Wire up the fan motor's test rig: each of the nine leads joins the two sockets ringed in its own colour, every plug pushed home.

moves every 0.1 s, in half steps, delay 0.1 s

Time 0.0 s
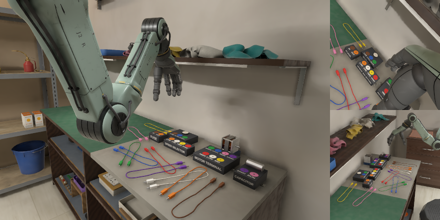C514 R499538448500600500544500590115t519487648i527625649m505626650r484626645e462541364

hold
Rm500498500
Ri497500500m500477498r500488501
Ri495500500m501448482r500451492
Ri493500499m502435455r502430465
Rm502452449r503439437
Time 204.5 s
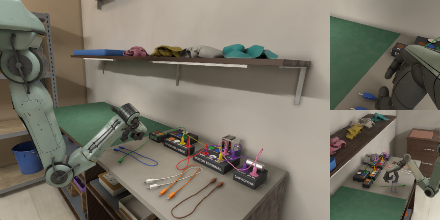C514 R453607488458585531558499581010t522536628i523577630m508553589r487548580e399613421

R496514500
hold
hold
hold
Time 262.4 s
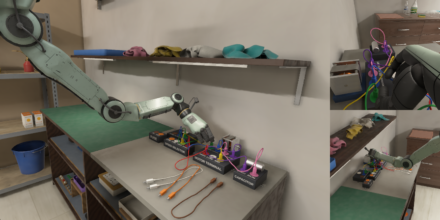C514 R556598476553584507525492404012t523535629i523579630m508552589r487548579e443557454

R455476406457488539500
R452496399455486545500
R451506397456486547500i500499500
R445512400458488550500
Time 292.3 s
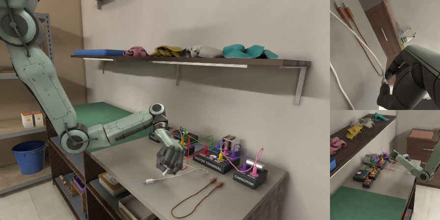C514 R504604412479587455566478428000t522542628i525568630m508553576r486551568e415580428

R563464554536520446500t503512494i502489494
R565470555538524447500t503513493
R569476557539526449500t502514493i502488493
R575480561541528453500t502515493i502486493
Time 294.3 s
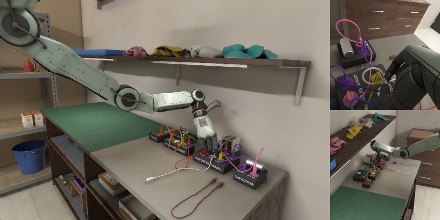C514 R559602456534594505492508401000t521542629i525568631m508554576r486552567e459543450

R496502502493500486500
R491504504488502477500
R491504504486502471500t502509496i502492496m500500501
R491504504486500471500t502510495i502490495
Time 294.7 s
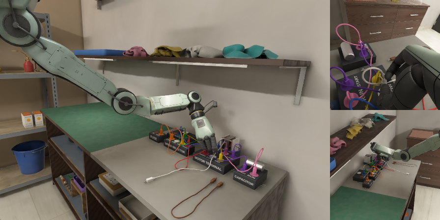C514 R559603456543590500492504400000t521542629i524568631m508554575r486552567e455548450

R493506504487500475500t502509496i502492496
R495508503491500482500t502510495i501490495
R496508502t502508496i501493496
R498506501
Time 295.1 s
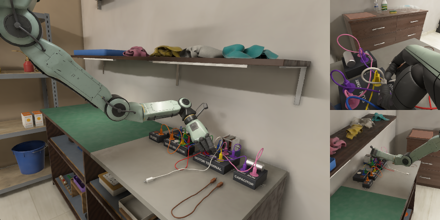C514 R558603457559581492492496400000t521542629i525568631m508554576r486552567e448555451

R500508500
R500510500
R500508500
R500506500
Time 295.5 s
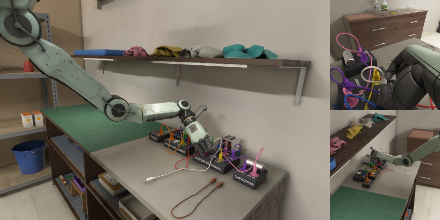C514 R558605457559580492492496400000t522542629i525568631m508554576r486552567e448555451

hold
Rt501509496i501492496
Rt502510495i502490495
Rt502512494i502489494
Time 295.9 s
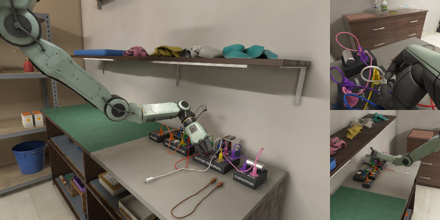C514 R558606457559580492492496400000t522542629i525568631m508554576r486552567e448555451

R500506500t503518491i503484490m500499501r500499501
R500510500t504526485i504477484
R499512498t505528483i505475482
R501514497m500500499
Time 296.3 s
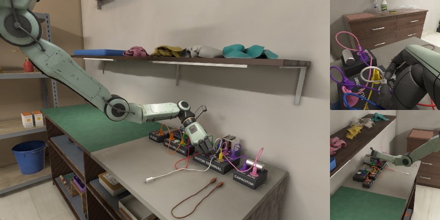C514 R557606457559580492492496400000t522542629i526568631m508554577r486551568e448554451

R501514497
R499516498
R499520498
R499522498
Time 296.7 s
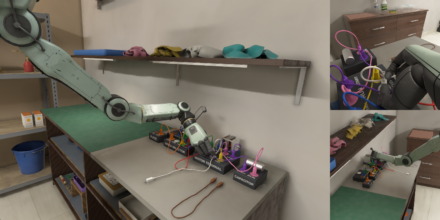C514 R557607457560580492492496400000t522542629i525568631m508554576r486551568e448554451

R498522496
hold
hold
hold
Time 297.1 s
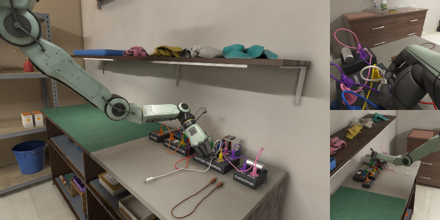C514 R557608457560580492492496400000t522542629i525568631m508554576r486551568e448554452

R499508498t504526485i505477484m500500501
R500502500t502517492i502486492m500499506r500499505
R500500500t501505498i500497498m500498509r500499506
R500496500t501500500i500502500m500500508r500497509
R496468500t501497500i499507500m500500505r500498508
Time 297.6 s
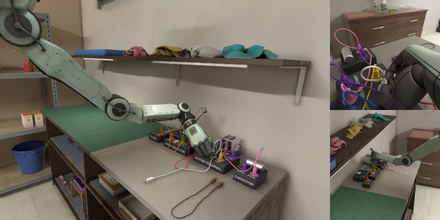C514 R558608457559580492492496400000t522542629i524568631m508552583r487550573e448554452

R488434499498500501500t501492500i499511499
R477414494492494506500t501492499m500500503
R468408489485488514500t500496500i500504500m499500504
R460414482479482524500i500499500
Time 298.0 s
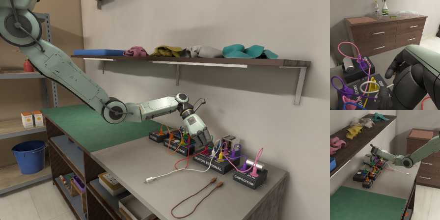C514 R554594456556582490495492400012t523535629i523579630m508552587r487548579e445557451

R449426474474480533500
R442440469470478538500
R437458464470476542500
R434474462469476545500
